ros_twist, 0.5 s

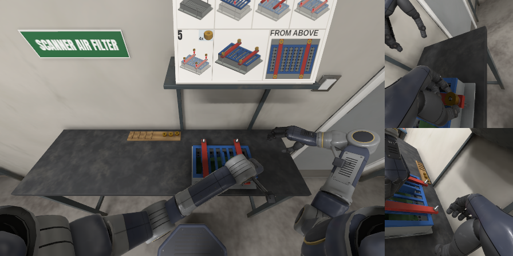R 453 -378 181, 21 31 -93, 53 76 38, 65, tips 15 7 124, 21 86 126, 4 87 125, -12 87 122, -28 89 109. L 335 -242 101, 0 0 -100, -57 82 0, 14, tips 16 -27 124, 15 -68 125, 7 -44 69, -10 -41 63, -22 -41 57. Base. Head 0 49. Camera 111 -3 685, 66 0 -75, 0 -100 0

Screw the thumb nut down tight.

right_twist: {linear: {x: 0.000, y: 0.000, z: 0.000}, angular: {x: 0.00, y: 0.00, z: 0.00}}
right_gripper: {position: 0.064}
right_thumb: {thumb_x: 0.000, thumb_y: 0.000, thumb_z: 0.000}
right_index: {index_x: 0.000, index_y: 0.000, index_z: 0.000}
right_middle: {middle_x: 0.000, middle_y: 0.000, middle_z: 0.000}
right_ring: {ring_x: 0.000, ring_y: 0.000, ring_z: 0.000}
right_little: {little_x: 0.000, little_y: 0.000, little_z: 0.000}
left_twist: {linear: {x: 0.000, y: 0.000, z: 0.000}, angular: {x: 0.00, y: 0.00, z: 0.00}}
left_gripper: {position: 0.000}
left_thumb: {thumb_x: -0.012, thumb_y: -0.019, thumb_z: -0.004}
left_index: {index_x: 0.010, index_y: 0.018, index_z: -0.004}
left_middle: {middle_x: 0.000, middle_y: 0.000, middle_z: 0.000}
left_ring: {ring_x: 0.000, ring_y: 0.000, ring_z: 0.000}
left_little: {little_x: 0.000, little_y: 0.000, little_z: 0.000}
cmd_vel: {linear: {x: 0.000, y: 0.000}, angular: {z: 0.000}}
head: {pan: 0.00, tilt: 0.00}
